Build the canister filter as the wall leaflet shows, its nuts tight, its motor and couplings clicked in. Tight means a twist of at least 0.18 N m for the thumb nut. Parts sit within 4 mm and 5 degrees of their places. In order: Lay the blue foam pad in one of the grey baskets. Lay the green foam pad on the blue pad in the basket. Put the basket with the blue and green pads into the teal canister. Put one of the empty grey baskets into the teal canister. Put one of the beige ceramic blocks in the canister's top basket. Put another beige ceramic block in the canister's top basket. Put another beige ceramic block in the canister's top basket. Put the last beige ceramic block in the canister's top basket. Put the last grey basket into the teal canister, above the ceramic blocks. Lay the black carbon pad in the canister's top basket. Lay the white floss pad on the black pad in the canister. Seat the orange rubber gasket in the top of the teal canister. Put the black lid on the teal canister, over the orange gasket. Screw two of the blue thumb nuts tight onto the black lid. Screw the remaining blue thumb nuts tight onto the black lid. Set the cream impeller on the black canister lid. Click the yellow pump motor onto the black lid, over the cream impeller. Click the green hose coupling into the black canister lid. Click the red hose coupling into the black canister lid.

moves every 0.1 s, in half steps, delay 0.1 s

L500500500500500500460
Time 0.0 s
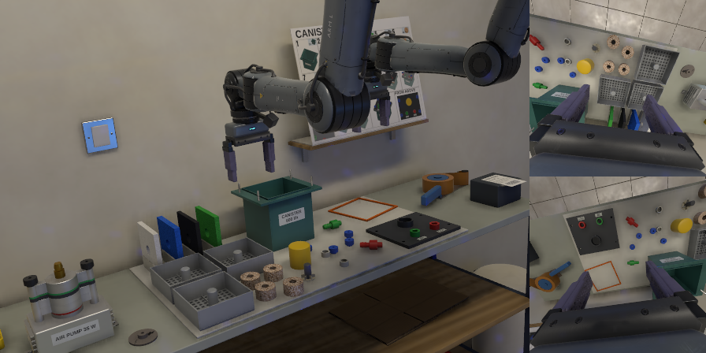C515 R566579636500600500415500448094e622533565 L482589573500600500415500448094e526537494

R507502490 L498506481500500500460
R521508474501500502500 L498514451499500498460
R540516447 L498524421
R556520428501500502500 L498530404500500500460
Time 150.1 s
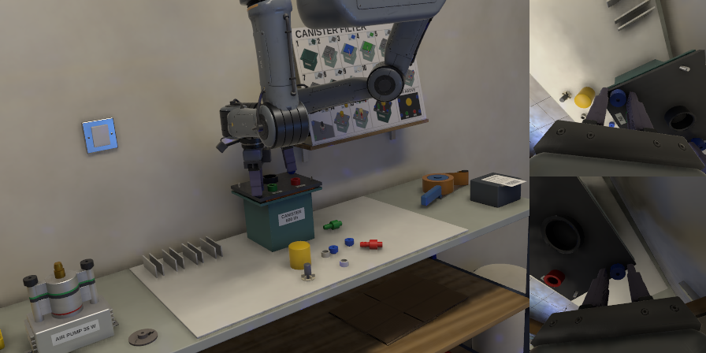C515 R509612670512599501489500599034e577546630 L483615623500600500510500600034e503552541

R528480468496460501500
R538496458494448502500 L502496499
R546508455492442503500 L500478500
R550512454495438504500 L503462498500498500510
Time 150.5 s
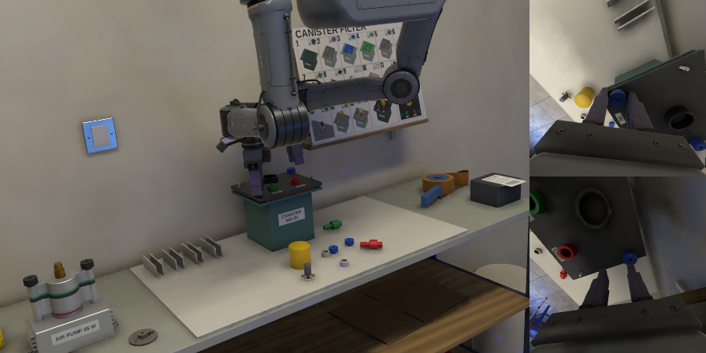C515 R515607664510600502462502592034e589549630 L483615623500600500510500600034e503552541

R554516461495438504500 L520466490500494500500
R556518465494438502500 L536480478498488501500
R561522468494440502500 L557500466497478502500
R566524475495440504500 L578522458498468501500
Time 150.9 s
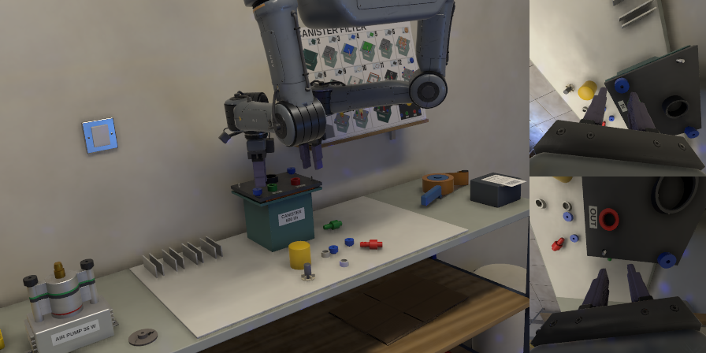C515 R527610654507600501423504564034e604552621 L487608620500600500505500600044e512551540

R570528477497438502500 L587540456497464500500
R573532477497438502500 L586552464496460498500
R575534480498438504500 L581566481498458497500
R578536480500438503500 L576578490499456498500
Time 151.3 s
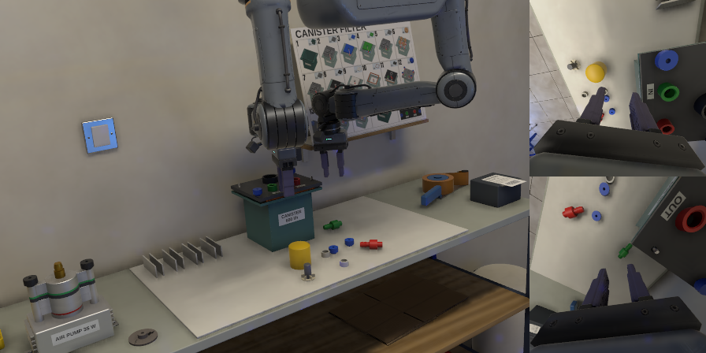C515 R542616649504600501402504521034e619552609 L505616612500600497478502597044e500550528

R581536481498438501500 L570586497500456500500
R584534481498440501500 L567588502502456499500
R586534477498444501500 L565588503503456500500
R583534477498450501500 L562586503504460502500
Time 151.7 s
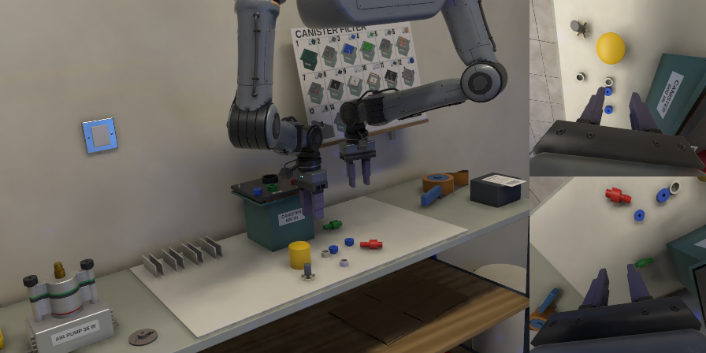C515 R560624645501600501404502474034e631547594 L521634610501600497447503584044e488551534

R565524483498466501500e529476463 L542574503504470502500
R542514486498484501500e521482479 L524556502504482502500
R520508493500494500500e511490489 L510530503503492500500
Re503498498 L503508500
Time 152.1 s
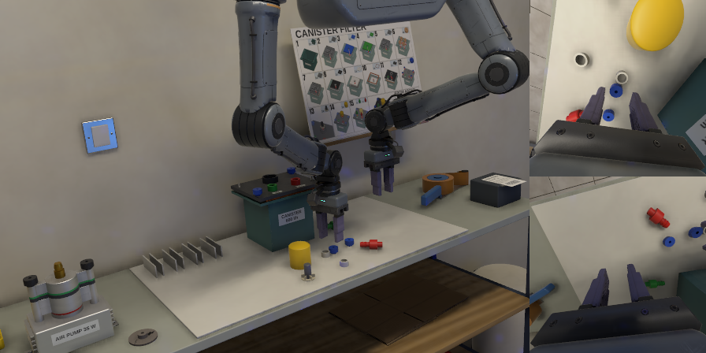C515 R575630640500600500414500449034e638541585 L532651610499600499428500570044e491552543

hold
hold
L502512499
L502526499
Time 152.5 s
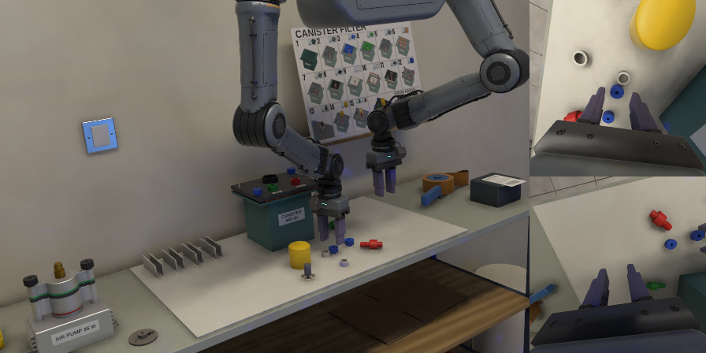C515 R576630640500600500415500448034e638541584 L532652610500600500428500569044e491552544

L501532502
L500532503
L498520501
hold
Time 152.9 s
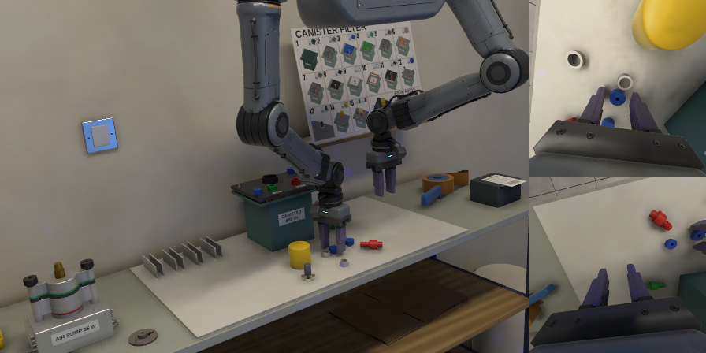C515 R576630640501600500415501448034e638541584 L532658610500600500428500569044e493553547

hold
L502500499500500500474
hold
L500500500
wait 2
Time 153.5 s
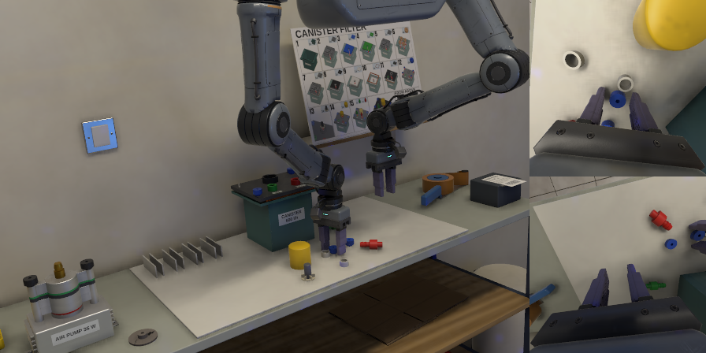C515 R576630640501600500415501448034e638541584 L532659610500600500428500569038e493553547

hold
hold
hold
L500482500500498500490
L496462501500494500500
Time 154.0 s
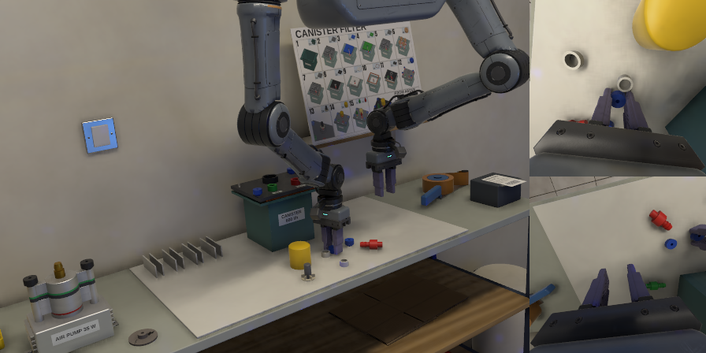C515 R576630640501600500414501448034e638541584 L532659610500600500427500569024e493553547

L486440505499480498500
L476422511499464498500
L468420514497450500500
L464426515497442500500
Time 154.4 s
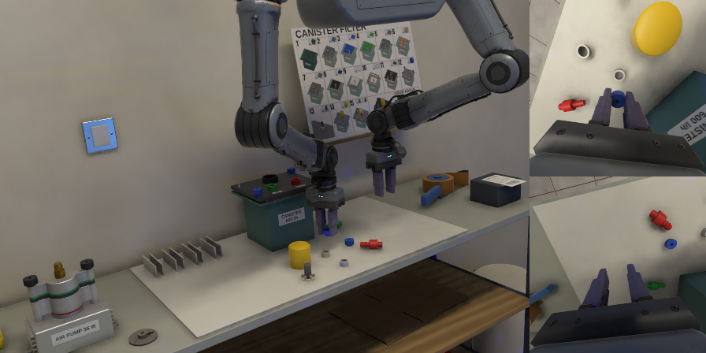C515 R576630640501600500414500448034e638541584 L528644612501600500415501553024e492552539

L463430518498438501500
L461434518498438501500
L462436519498438501500
L462436519497438500500
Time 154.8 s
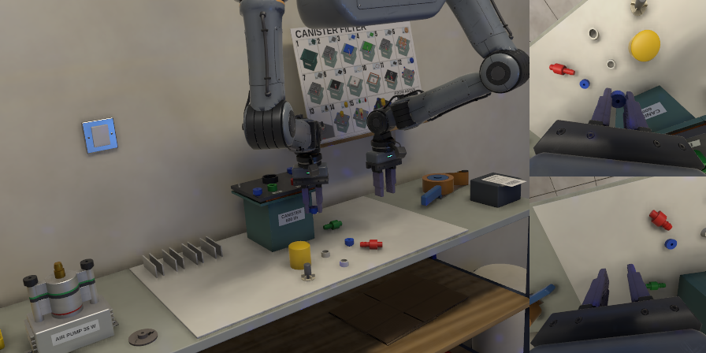C515 R576630640501600500414500448034e638541584 L520628616502600499400502508024e496551532

L460438520498438501500
L457446520498440501500
L454454522498440501500
L457460526498438501500
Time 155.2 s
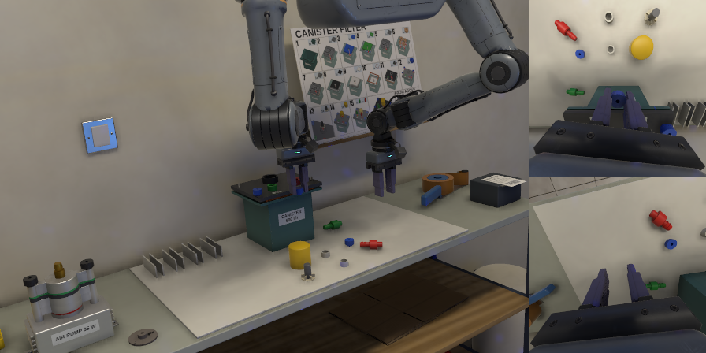C515 R576630640501600500415500448034e638541584 L509614621502600498410501456024e498551533

L456466528500438503500
L452472529500440503500
L450480530498440501500
L449486532498440501500
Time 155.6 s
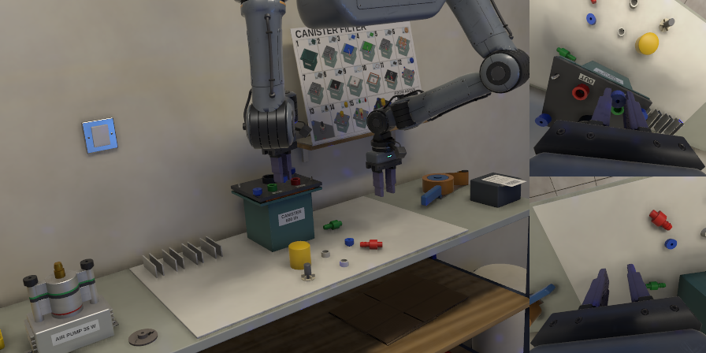C515 R575630640501600500415500448034e638541584 L499608627502600498441500419024e496552539

L447492533500440503500
L446498534500440503500
L446502534501440502500
L444504535501438502500
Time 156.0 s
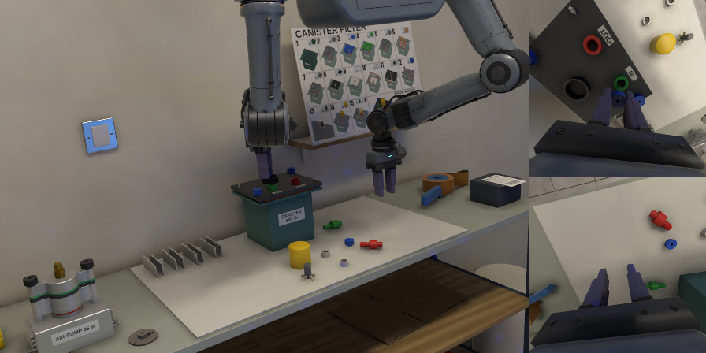C515 R576630640501600500415501448034e638541584 L488607634501600499478499402024e495553546

L444506535500438503500
L444506535500440503500
L447510533501442502500
L453512531501446502500
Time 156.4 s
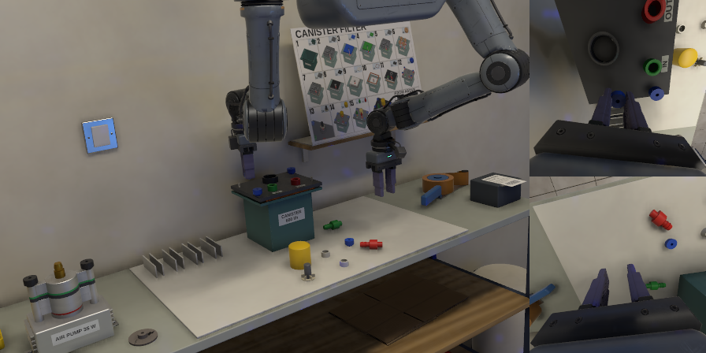C515 R575630640501600500415501448034e638541584 L474609643501600500531499405024e494552559

L464512522501460502500
L478510514501476502500
L491506504
L498500501500498500500
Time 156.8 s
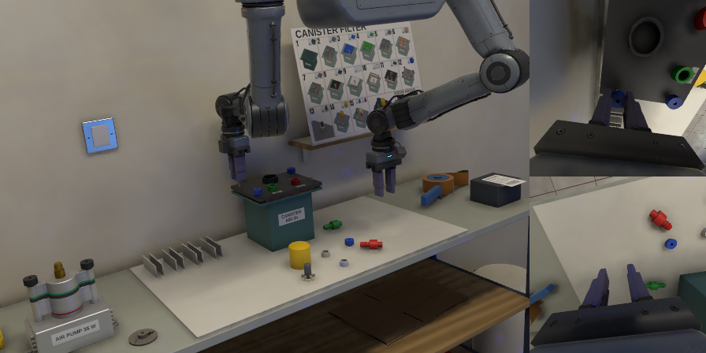C515 R576630640501600500415501448034e638541584 L469611646500600500550500414024e494551564

hold
hold
R487510493498490501510
R471522482498480501500
R450534470500464500500
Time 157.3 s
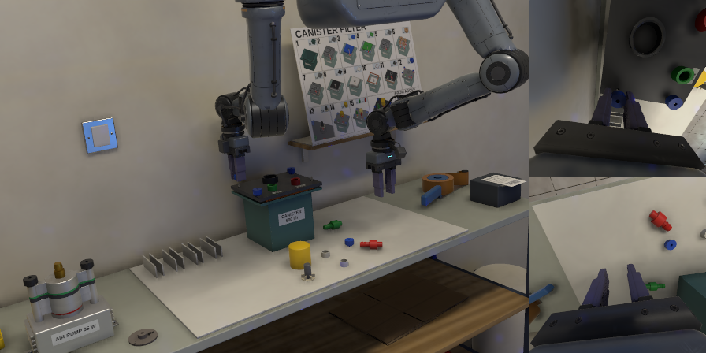C515 R575631639500600500416500446034e638541585 L469611646500600500550500414024e494551564

R432546461500450500500
R422552454498444501500
R420550451498442501500
R425548452500444500500
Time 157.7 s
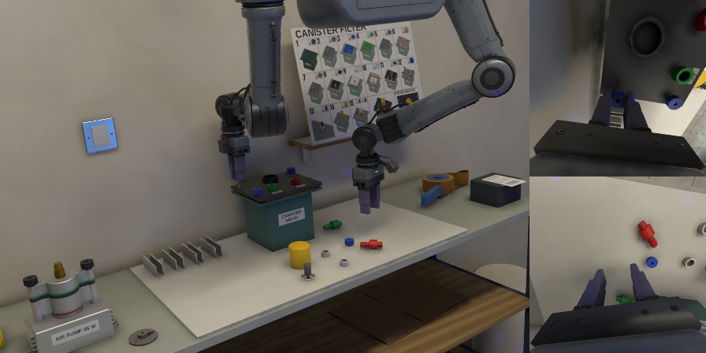C515 R558642630500600499444500417044e633548603 L469611646500600500550500414024e494551564

R433546458501448502500
R454534470500464503500
R474520482498480501500
R491510492500492500500
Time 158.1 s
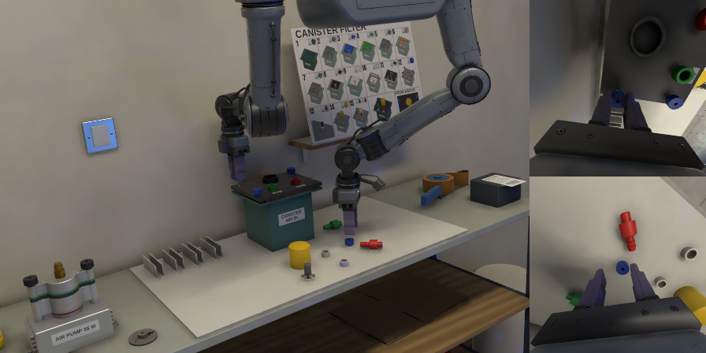C515 R546651622500600500475500403044e623551611 L469611646500600500550500414024e494551564

R496502498
hold
hold
R500512500
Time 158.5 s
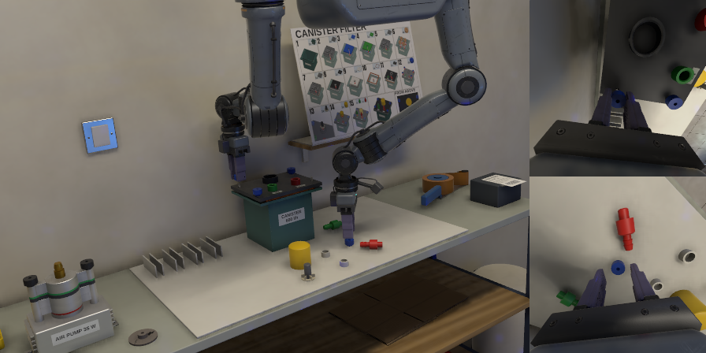C515 R545652621500600500477500403044e623551611 L469611646500600500550500414024e494551564

R500526500
R499532498
R500532500
R500520500
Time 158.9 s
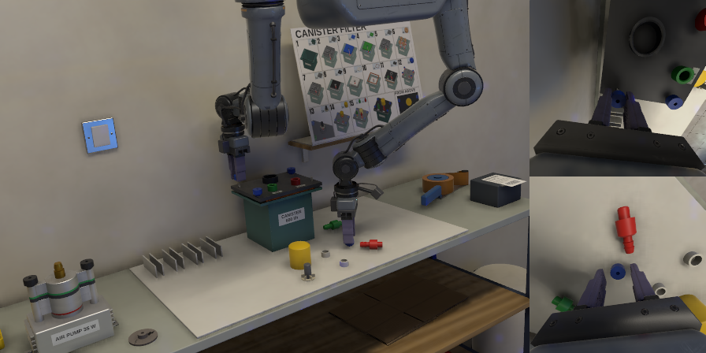C515 R545656621500600500476500403044e620551611 L469611646500600500550500414024e494551564

hold
R500500500
R500500500500500500474
hold
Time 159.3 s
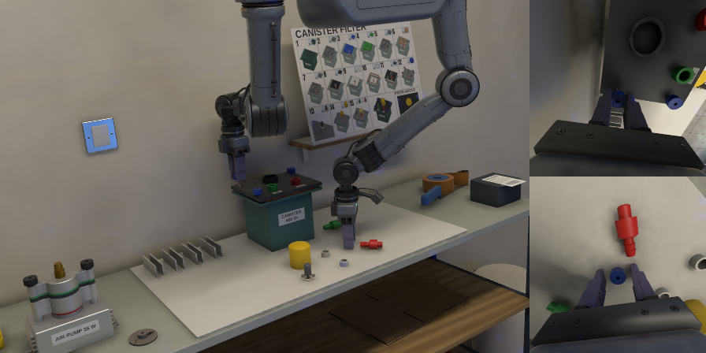C515 R545659621500600500476500403044e618552611 L469611646500600500550500414024e494551564

hold
hold
hold
hold
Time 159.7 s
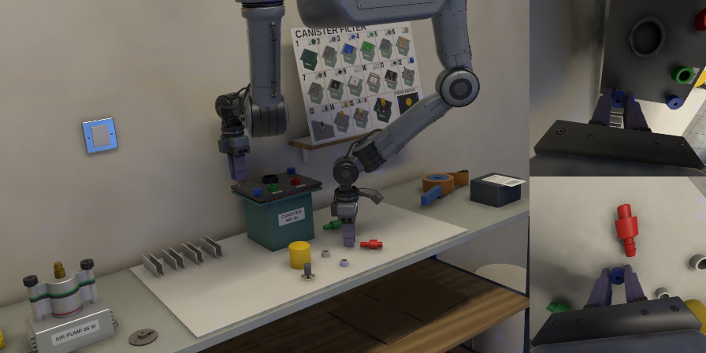C515 R545659621500600500476500403025e618552611 L469611646500600500550500414024e494551564

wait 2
R498480501500498500490
R497454502500496500500
R492428509500490500500
R483408518500480500500
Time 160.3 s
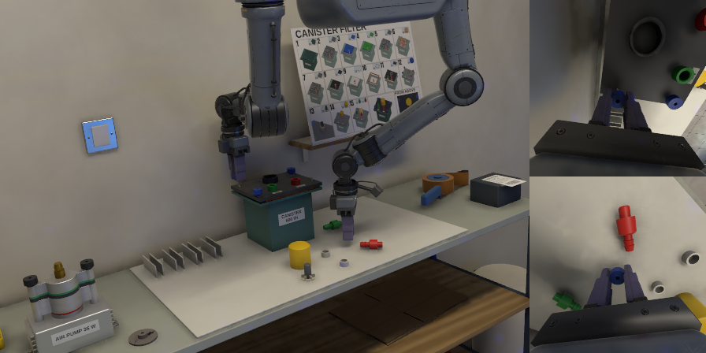C515 R545652621500600500479500402025e621551611 L469611646500600500550500414024e494551564

R477398523502472499500
R474398522500466497500
R471398525499462498500
R466400531500460500500
